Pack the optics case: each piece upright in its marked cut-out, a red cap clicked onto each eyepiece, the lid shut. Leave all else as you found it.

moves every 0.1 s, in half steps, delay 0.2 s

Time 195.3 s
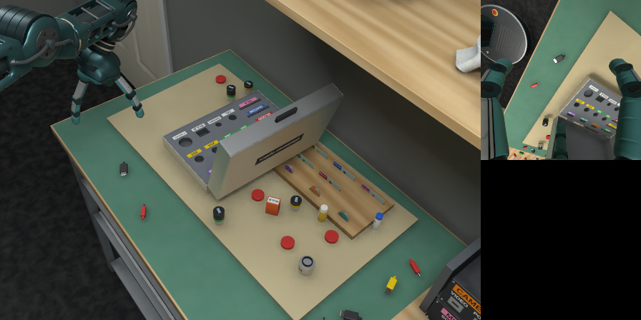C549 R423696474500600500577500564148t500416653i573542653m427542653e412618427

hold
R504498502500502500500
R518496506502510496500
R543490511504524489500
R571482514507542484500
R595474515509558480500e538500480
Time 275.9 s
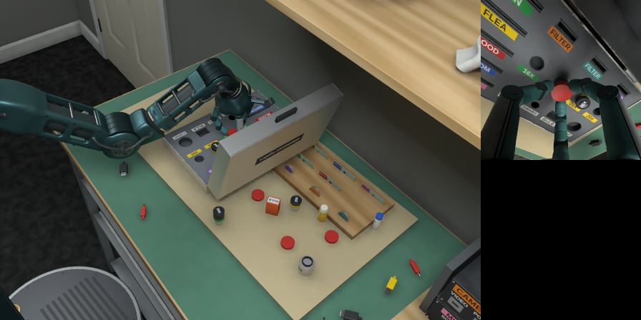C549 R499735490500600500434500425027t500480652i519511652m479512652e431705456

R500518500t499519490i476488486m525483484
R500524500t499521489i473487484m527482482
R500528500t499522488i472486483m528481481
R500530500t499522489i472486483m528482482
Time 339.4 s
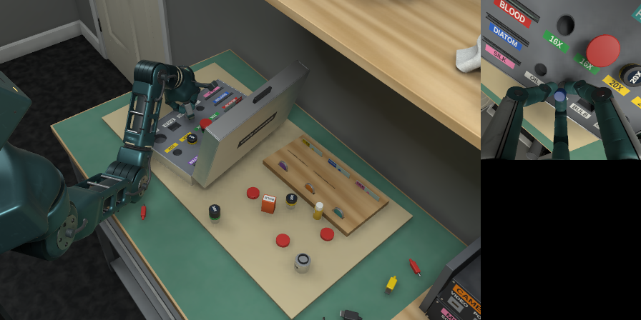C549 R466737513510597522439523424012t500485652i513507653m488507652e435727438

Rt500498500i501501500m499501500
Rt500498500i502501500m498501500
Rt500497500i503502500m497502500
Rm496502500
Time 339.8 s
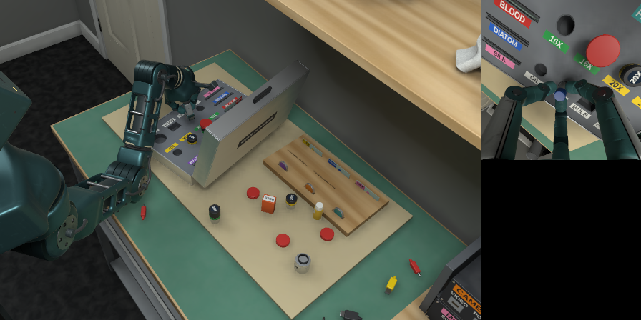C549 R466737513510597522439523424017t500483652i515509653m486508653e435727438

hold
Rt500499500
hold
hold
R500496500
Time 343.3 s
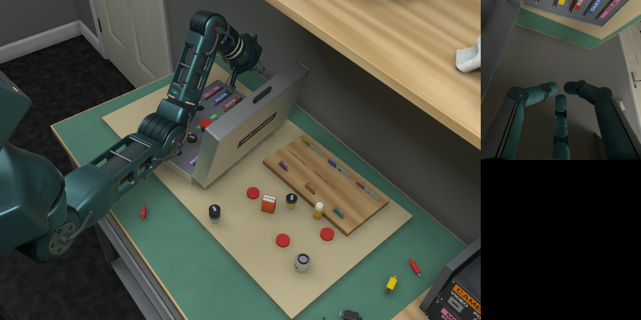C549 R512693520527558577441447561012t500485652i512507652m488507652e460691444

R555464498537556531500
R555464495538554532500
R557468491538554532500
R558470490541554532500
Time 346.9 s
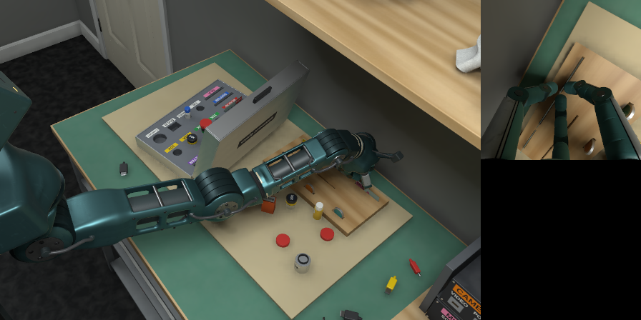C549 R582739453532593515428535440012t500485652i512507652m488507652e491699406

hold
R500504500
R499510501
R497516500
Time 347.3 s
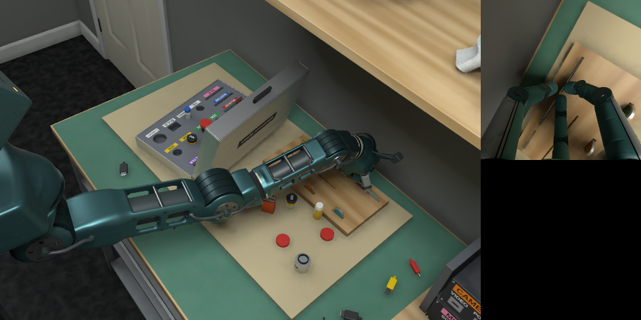C549 R582739454532594515428534440012t500485652i512507652m488507652e491698407

R499518499
R500518500
R500518500
R500516500
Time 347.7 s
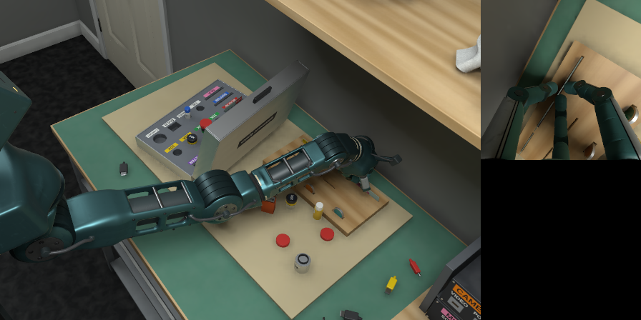C549 R581742453532594515428534440012t500485652i512507652m488507652e491700406

R500516500
hold
R500504500m499501501
hold
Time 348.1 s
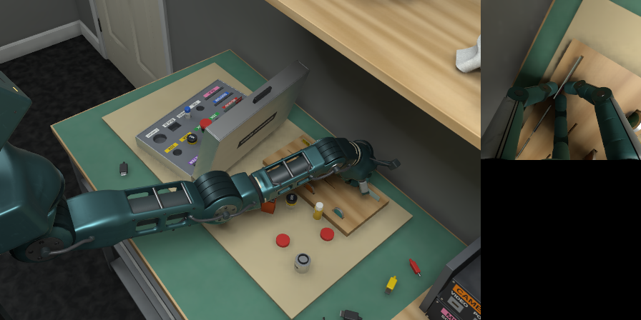C549 R581745454532594515428534440011t500485652i512507652m489506652e490700406

Rm498501501
hold
hold
Rt500505500i496498500m502499501
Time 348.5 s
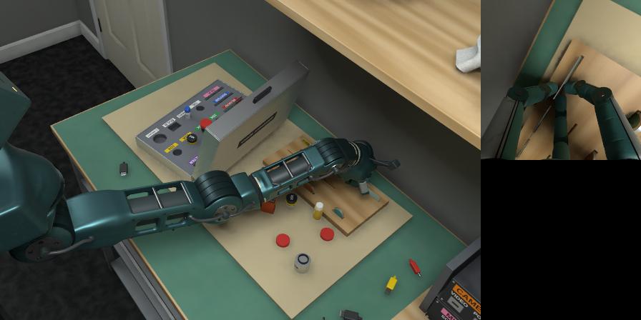C549 R581745454532594515428534440011t500485652i512507652m489506652e490700406

hold
Rt500505500i496498500m503498501
Rt500499500i496497500m504498500
Ri496498500m505497500
Ri495497500
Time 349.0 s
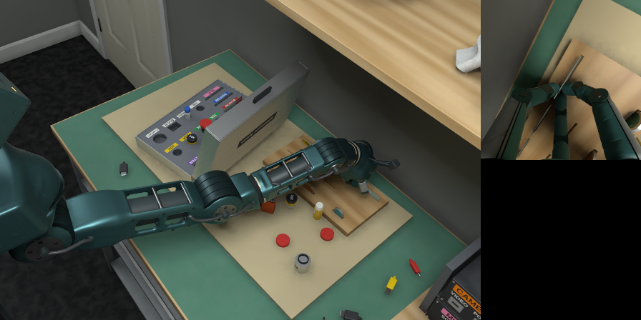C549 R581745454532594516428534440005t500489653i509505653m490506653e490700406

Rt500505498i497499498m503498498
Rt500508496i494496495m507496495
Rt500511495i490494493m510494493
Rt500511495i489494493m511494493
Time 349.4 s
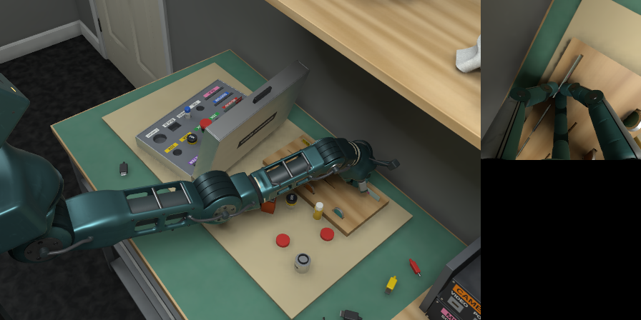C549 R581745453531594515428534440003t500487653i507504653m492504653e490700406

R504492501
R504472501
R502450513501498499500
R495434528504496496500
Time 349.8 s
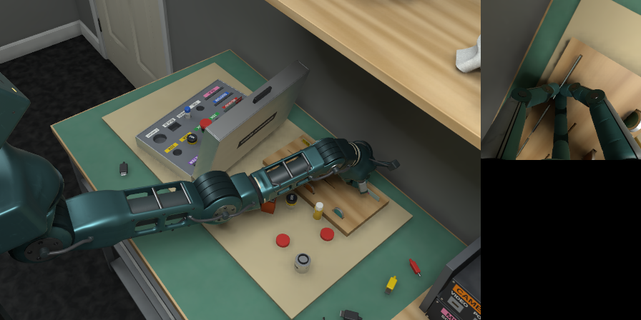C549 R581745453531594515428533439001t500489653i506503652m493504652e491700406

R483426548506492494500
R478412565506490494500
R478420562506492494500t500503501i498499501m503498501
R488456535
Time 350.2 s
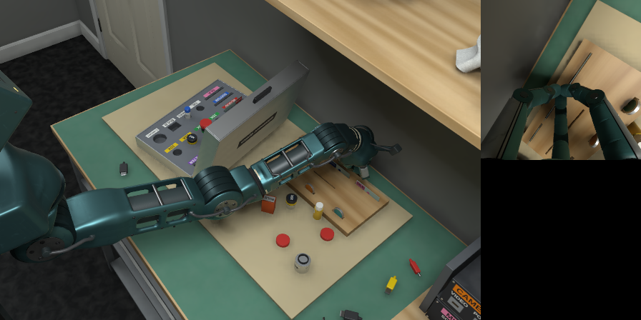C549 R579731460533592519431537438000t500492651i506503652m494504651e490695410

Rt500504500
Rt500505497i493496496m506496496
R501500499t500497500i499499499m497501500
Rt500497500
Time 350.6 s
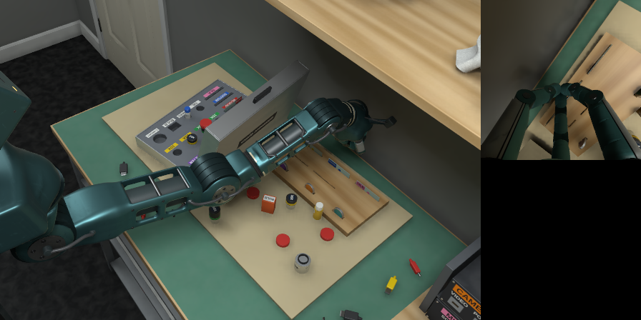C549 R577723467534591521433540437000t500492654i507504654m493504654e489693412

Rt500497500i499499499
Rt500497500m497501500
Rt500497500i499499499
Rt500497500i499499499m497501500
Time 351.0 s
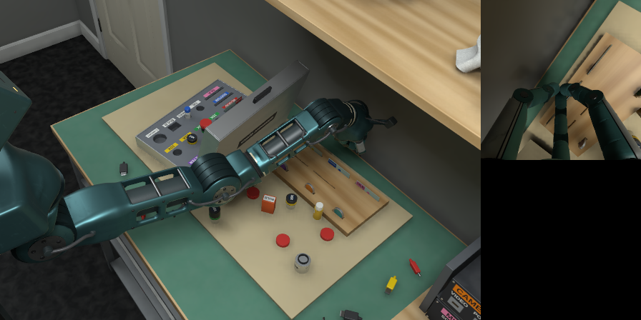C549 R577723467534591521433540437003t500488653i506504653m490506654e489693412

Rt500497500i499499499m497501500
Rt500497500i499499499
Rt500497500i499499499m497501500
Rt500497500i499499499
Rt500497500i499499499m497501500
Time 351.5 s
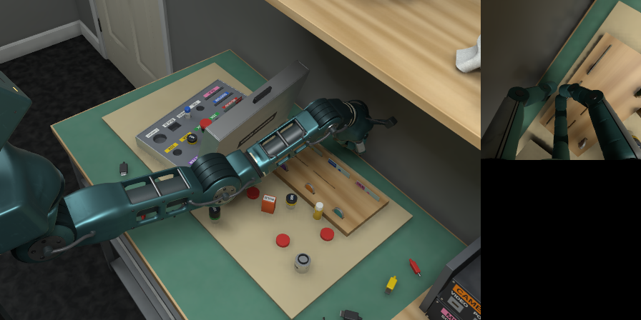C549 R577723467534591521433540437009t500482654i504502651m486508654e489693412

Rt500497500i499499499m497501500
Rt500497499i499499498
R500500500497498497500t500497499m497501499
R503502497489492492500t500497499i499499498
R507504493477484483500t500496499i498499498m497501499
R513506490469476475500t500496499i498499498
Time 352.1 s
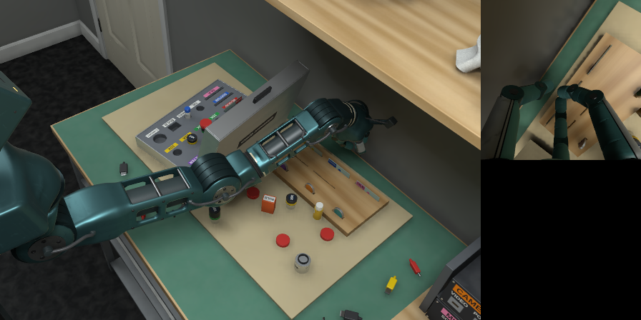C549 R577723467535591520435540436013t500478653i503501649m483510653e489693413

R517508489460468469500t500495500i498499498m497501500
R518508487454464466500t500494500i498499498m497501499
R518508487450462465500t500493500
R518510487450462465500t500493500m497501499
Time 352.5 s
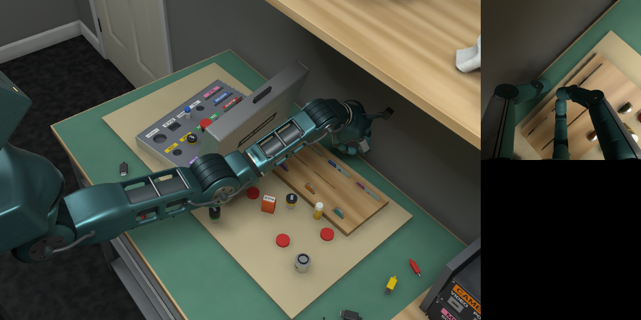C549 R580724464549587507455532417017t500472652i500500647m480511653e488695414

R518508487450462465500t500493500m496502500
R520508489449462464500t500492501m496502501
R520508491447462465500t500492501m496503501
R518508493446464466500t500493500m496502500
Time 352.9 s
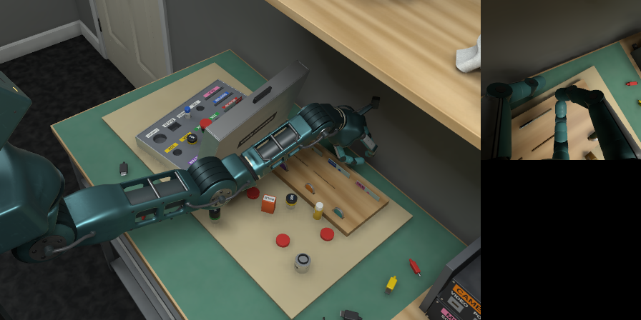C549 R585726461569572494485507401026t500463652i500500646m477513652e486700414

R516506496446464469500t500495500m496502500
R514506497445464471500t500497500m496502501
R513504498445464471500m495503501
R513504498443464472500
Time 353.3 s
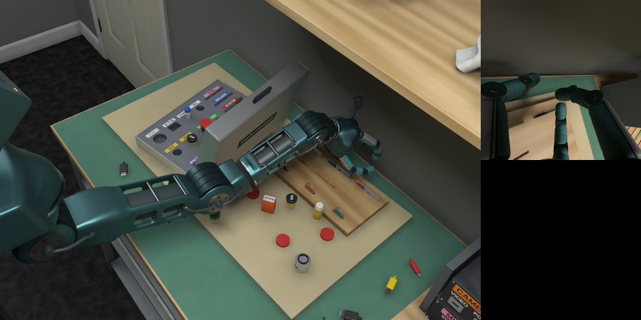C549 R589727460586551491508470405035t500455653i500500646m472516652e485703414

R511504500442464474500m496502500
R511504500443464475500m497502500
R511502500443464475500m497502500
R511500497442464476500m496502500
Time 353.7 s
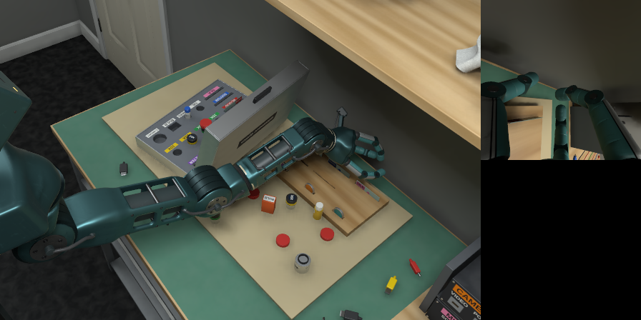C549 R592727460595530498520432429039t500454653i500500646m468519653e484706414

R510500496442462476500
R510500496443462478500m496502500
R507500496442464479500m496502500
R507498496442464479500
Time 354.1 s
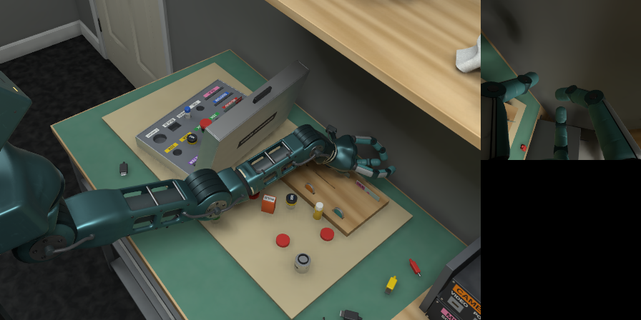C549 R594727460598516515520407468042t500454653i500500646m464521653e485708412

R504498496442464479500
R504496493440462481500
R501496493440462481500
R501496493442462482500
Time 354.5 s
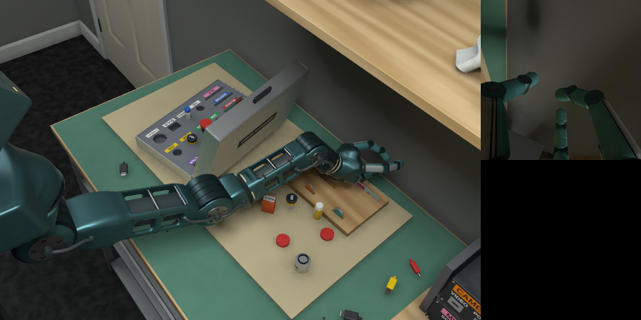C549 R595727459593512534508401512045t500454653i500500646m461523653e485709410

R499500493440462483500
R497498492440462483500
R494500489440464483500
R493502487440464483500
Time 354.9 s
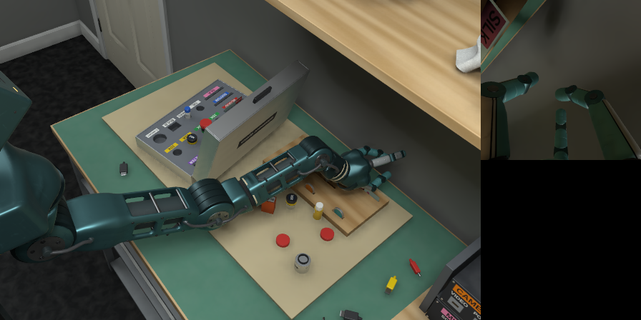C549 R595726458583520552488415552045t500454653i500500646m461523653e486709407

R490506487439462485500
R487510487440462486500
R486516486440462486500
R486518486439462488500
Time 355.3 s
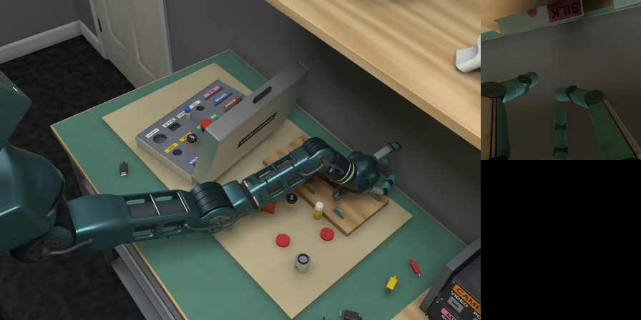C549 R593727456571535561462446575045t500454653i500500646m461523653e487710406

R486520486439462488500
R484520485441462489500
R483524486439462491500
R483522486438462492500
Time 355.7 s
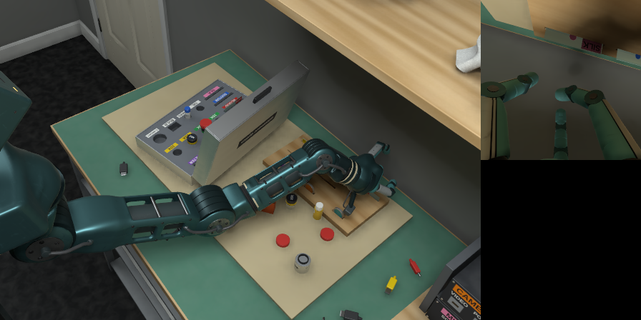C549 R590732453558556559438483577045t500454653i500500646m461523653e487711405

R483522489441462492500
R486520489443466492500
R489520492450470493500
R491522497465480496500
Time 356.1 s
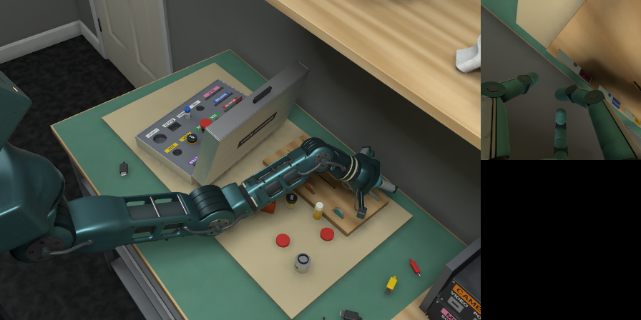C549 R586737450548575545420517557045t500454653i500500646m461523653e486711406

R494522497480488497500
R497516497492494500500
hold
R500500500500500500500
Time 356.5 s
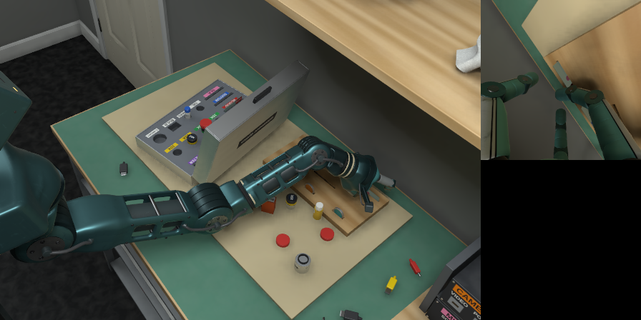C549 R584741448545583533414531541045t500454653i500500646m461523653e485712407

hold
hold
R500504500
R499510501
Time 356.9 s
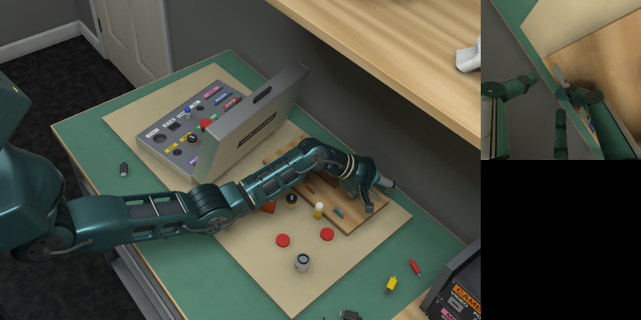C549 R584741448545583533414531541045t500454653i499500646m461523653e485712407

R499516501
R499516501
R500516500
R500516500
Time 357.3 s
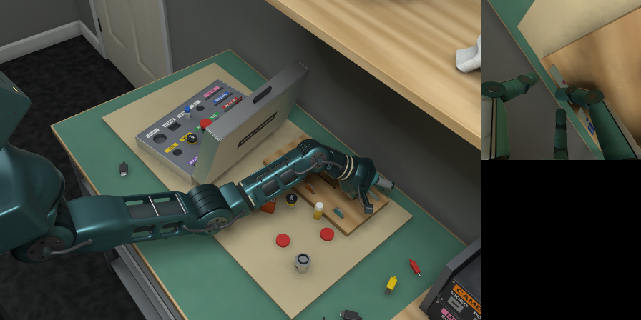C549 R584744449545583533414531541045t500454653i500500646m461523653e485712407

R500518500
R500516500
hold
Rm499500499
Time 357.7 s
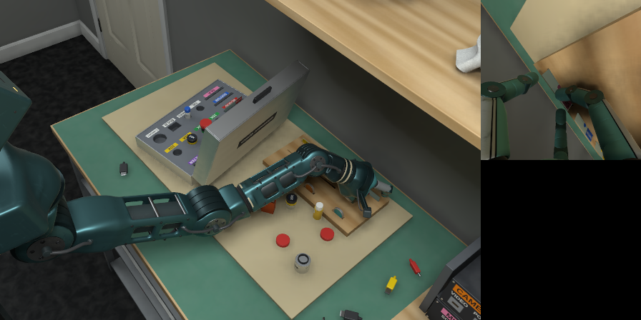C549 R584747449545583533414530541045t500454653i499499646m461523653e485713407

Ri502501501
Ri504502502
hold
Ri505503503
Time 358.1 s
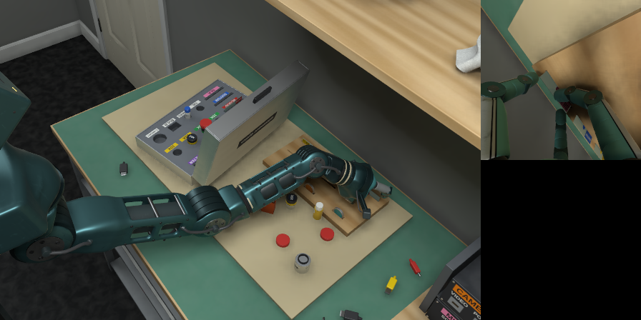C549 R584747449545583533414531541046t500454653i498499645m460523652e484713407

Rt500507500m504498500
Rt500504501i505503503m502499501
Rt500504501m502499501
Rt500504501i505503503m502499501
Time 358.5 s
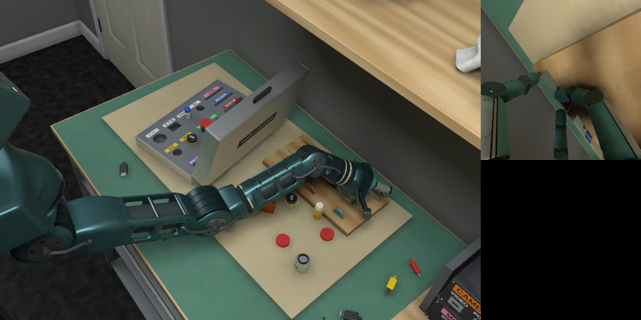C549 R584747449545583533414531541041t500458653i499499645m462522652e485713407

Rt500505500m502499501
Rt500506500m503499501
Rt500506500m503498501
Rt500506500i504502503m504498500
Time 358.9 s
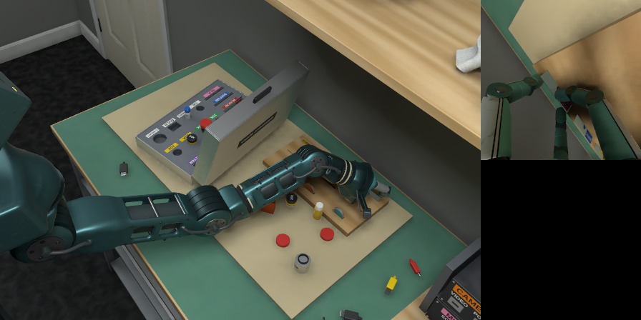C549 R584747449545583533414531541036t500464654i499499645m464521654e485713407

Rt500506500m504498500
Rt500507500m504498500
Rt500507499m504498500
Rt500509498m504498500
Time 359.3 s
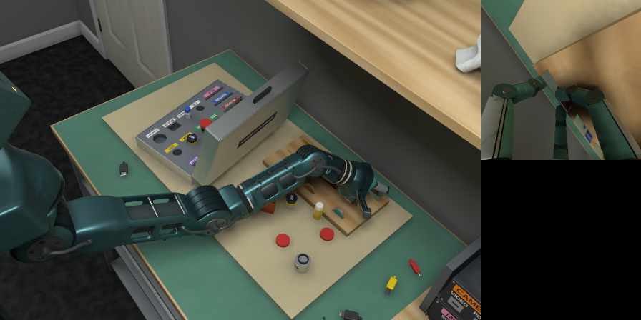C549 R584747449545583533414531541028t500469654i500500646m468518654e485713407

R500508500t500511496m504498500
R500504500t500511496m504498500
R500488500
R499470501501502501500
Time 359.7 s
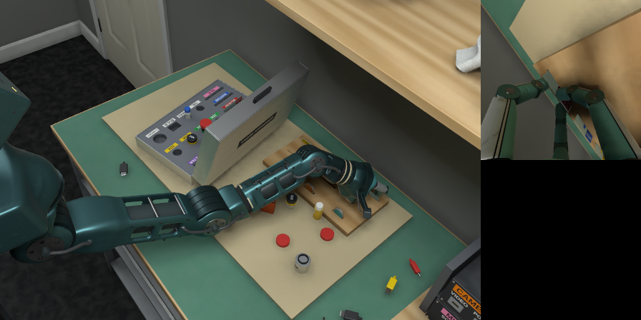C549 R584747449545583533414531540022t500474653i501501647m473516654e485713407

R494458506511510506500t500504500m505497499
R489454514523520511500
R483450523534530520500t500498501m505497499
R480446528540536525500m504498499
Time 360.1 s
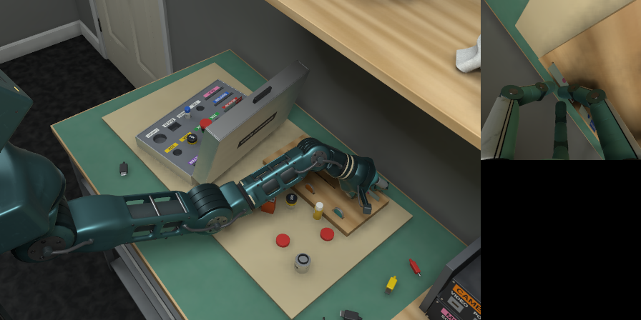C549 R583740450544582537416524548017t500480652i503502648m477513653e485711408

R486462523527526518500t500499500
Rt500499500
Rm501499500
R501500499500500500500
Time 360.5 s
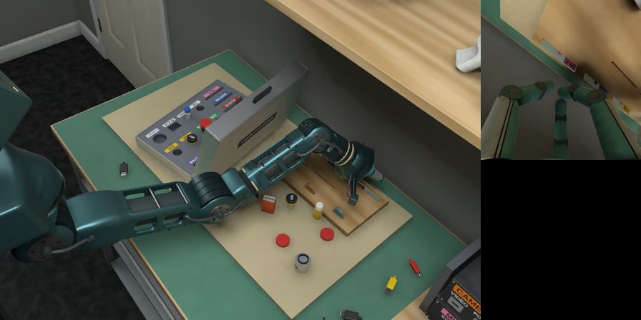C549 R580733454542579544424504565015t500479652i503502648m480511653e487705410

hold
R500500500
hold
R500500500t500495500i496498497m497502499
Rt500496500
Rt500496500i496498497
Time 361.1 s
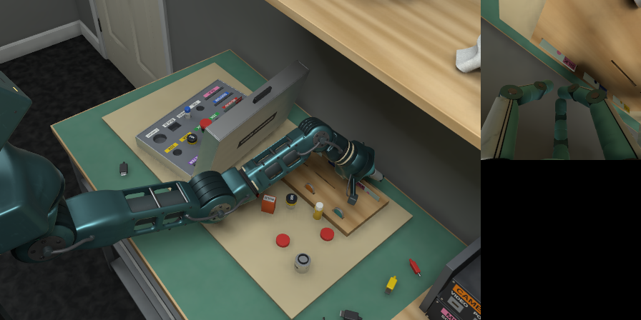C549 R580732454542579544424504565015t500478652i503502648m481511653e487705410

Rt500495500i497498498m496502500
Rt500495500m496502501
Rt500495500m496502501
Rt500494500m496502500
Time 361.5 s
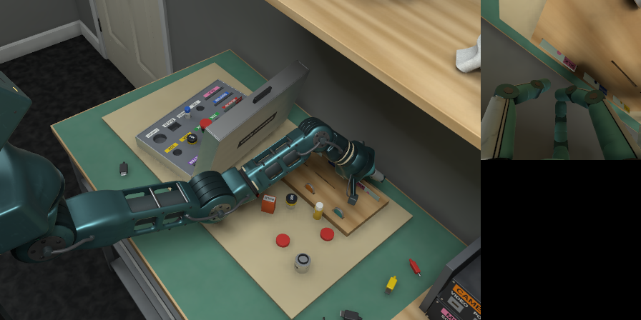C549 R581733454542579544424504565021t500472652i498499645m477513652e487705410

Rt500494500m496502500
Rt500494500m496502500
Rt500493500m496503500
Rt500493500m496503500
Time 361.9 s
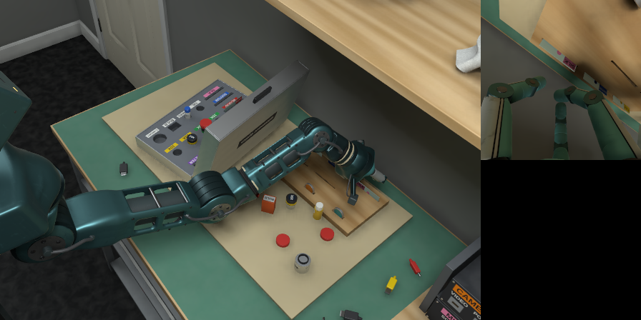C549 R581733454542579544424504565030t500464652i498499644m472516652e487705410

Rt500493500m496503500
Rt500495500m495503501
Rm495503500
R503506494493494499500m496503500
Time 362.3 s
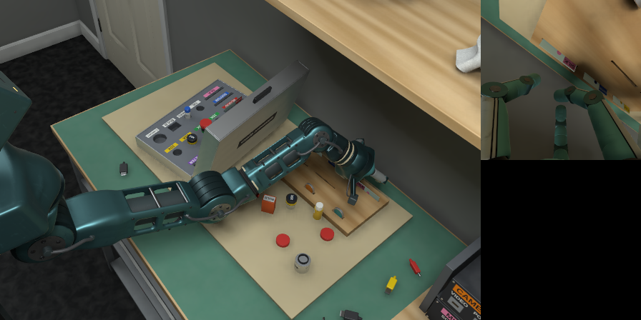C549 R581733454542579544424504565040t500456652i498499644m468519652e487705410

R507514487482484499500m496502500
R514522480470474496500m496502500
R518528476463466495500
R514532477467468496500
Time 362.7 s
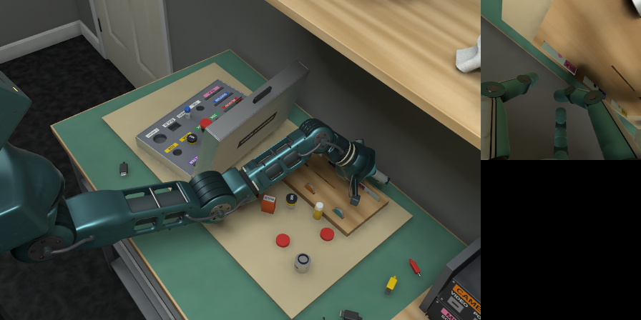C549 R581734453539583540420509559045t500454652i498499644m462522653e488703410

R508534486476478496500
R504526493487488499500
hold
hold
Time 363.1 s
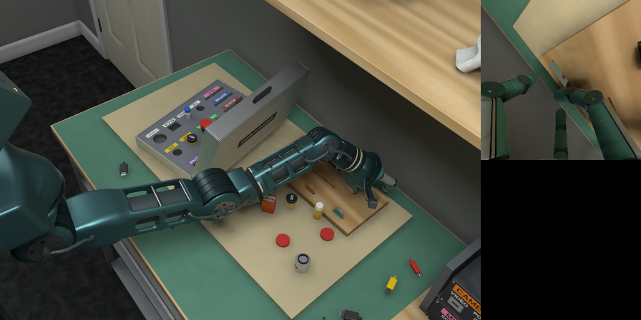C549 R584741448535589530411522539046t500454653i498499644m460523653e489700409

hold
R499504499
R500510500499500499500
R500514500
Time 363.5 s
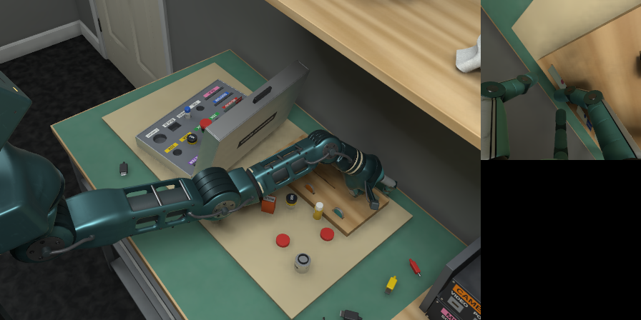C549 R584742448534589529410522538046t500454653i498499644m460523653e489700409

R499516501
R497518500
R500518500
R500516500
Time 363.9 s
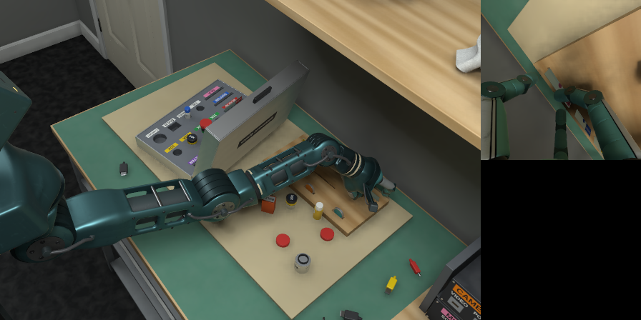C549 R584745448535589529410523538046t500454653i498499644m460523653e489701409

R500512500
hold
hold
hold
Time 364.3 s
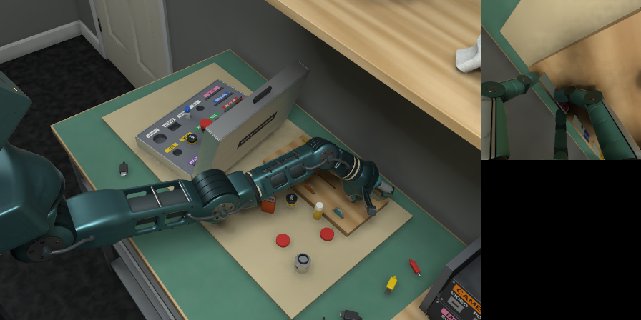C549 R584748448535589529410523538046t500454653i498499644m460523653e489702409

Rt500507501i498499498m504497501
hold
Rt500507501i498499498m505497501
Rt500508500i499499498m506497500
Rt500508499m506497499
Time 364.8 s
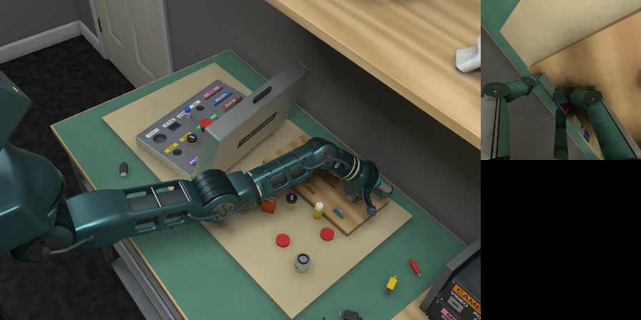C549 R584748448535589529410523538041t500461654i496498643m463521654e489702409

Rt500510498
Rt500510498i498499498
Rt500510498i497498497
Rt500510497i496498496
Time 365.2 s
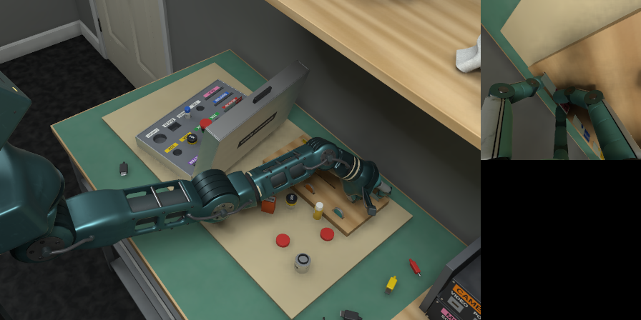C549 R584748448535589529410523538032t500468653i497498642m468519653e489702409

Rt500511497i494497495
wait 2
Rt500506499i502501503m503498501
Rt500508499i503502503
Rt500509498m503498501
Rt500510497i503502502m504498500
